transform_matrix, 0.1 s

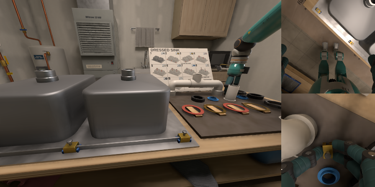R 174 -753 29, 1 1 -100, -24 -97 -1, 13, tips 0 -16 145, 12 14 146, -12 14 146. L 468 71 349, 0 0 -100, 0 -100 0, 126, tips 0 75 145, 12 -74 147, -12 -74 147. Base. Head -46 20. Camera 172 -67 196, 65 -67 -34, -72 -70 0
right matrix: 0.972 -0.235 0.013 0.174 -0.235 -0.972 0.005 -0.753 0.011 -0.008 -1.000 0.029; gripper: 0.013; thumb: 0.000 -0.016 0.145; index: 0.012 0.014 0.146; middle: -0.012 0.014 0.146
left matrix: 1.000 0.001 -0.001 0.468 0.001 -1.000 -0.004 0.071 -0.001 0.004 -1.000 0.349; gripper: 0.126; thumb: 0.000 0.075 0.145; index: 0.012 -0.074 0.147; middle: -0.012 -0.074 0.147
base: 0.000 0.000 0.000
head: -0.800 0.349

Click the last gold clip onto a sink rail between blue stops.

right gripper: 0.000; thumb: 0.000 -0.008 0.142; index: 0.012 0.008 0.145; middle: -0.012 0.008 0.144
